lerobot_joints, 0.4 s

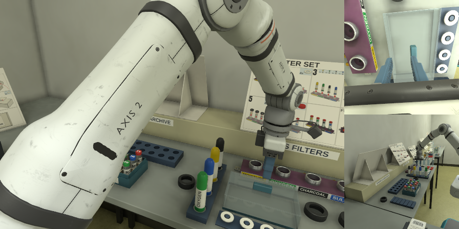R joints 13 39 89 0 51 63, 643 -132 106, 0 0 -100, -97 -25 0, 36. Torso joints 524. Camera 42 -227 486, 75 54 -37, 60 -80 3
{"j1.pos": 12.9, "j2.pos": 39.4, "j3.pos": 88.9, "j4.pos": 0.2, "j5.pos": 51.5, "j6.pos": 62.6, "grip.pos": 33, "t1.pos": 523.8}

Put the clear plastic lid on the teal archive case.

{"j1.pos": 13.5, "j2.pos": 37.1, "j3.pos": 93.1, "j4.pos": 0.2, "j5.pos": 49.6, "j6.pos": 61.9, "grip.pos": 33, "t1.pos": 523.8}
